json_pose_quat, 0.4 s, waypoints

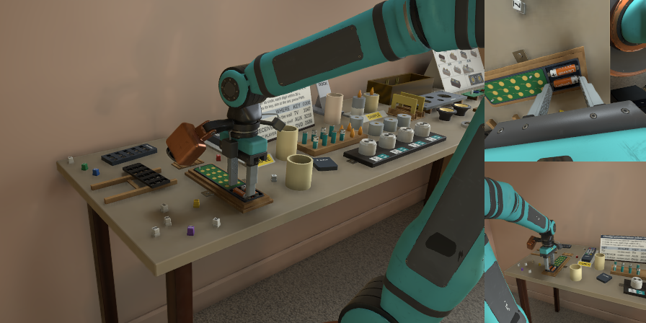R 378 181 41, 0 0 -100, -95 -31 0, 53. Camera -440 479 470, 86 -31 -39, -33 -94 3
{"arm": {"position": [0.378, 0.181, 0.041], "rotation": [0.002, 0.809, -0.588, -0.001], "gripper": 0.053}}

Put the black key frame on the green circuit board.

{"arm": {"position": [0.433, 0.246, 0.061], "rotation": [0.003, 0.643, -0.766, -0.001], "gripper": 0.066}}
